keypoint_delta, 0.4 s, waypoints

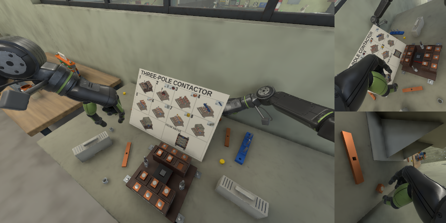R 295 489 479, -7 88 47, -99 -1 -13, 21, tips 15 22 124, 15 71 126, 7 44 74, -10 40 66, -21 39 60. L -168 283 250, 0 100 1, -95 0 -30, 18, tips 15 -24 125, 15 -70 126, 7 -43 74, -10 -40 66, -21 -39 59. Base. Camera 535, 0 70 72, 100 0 0

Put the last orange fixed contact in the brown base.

R500526499494499501504500500t500500500i500499500m500500500r500500499l500500500 L500500500496500499504500502t500500500i500500500m500500500r500500500l500500500 B500500500
